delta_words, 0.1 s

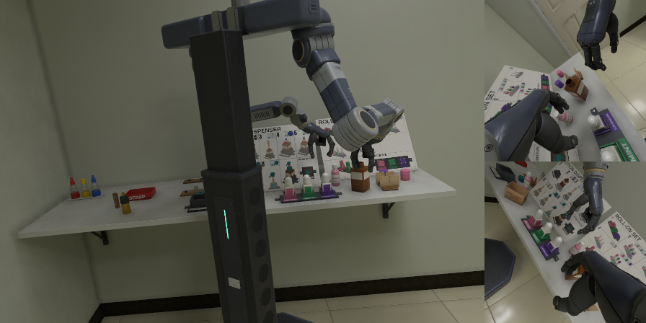R 401 392 1304, 0 100 0, -42 0 91, 49, tips 15 15 124, 24 78 126, 7 79 125, -10 40 66, -22 39 59. L 280 366 1466, -1 100 2, -99 0 -11, 53, tips 15 -13 125, 24 -81 126, 6 -81 125, -10 -41 63, -22 -40 56. Base. Camera 532, -3 24 97, 99 12 0

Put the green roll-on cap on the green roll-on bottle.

R right 0 tipaway 0t500500500i500500500m500500500r500500500l500500500 L left 10 up 38 away 48 tipaway 2 cw 7 open 4t500502500i500498500m500498500r500500502l500500502
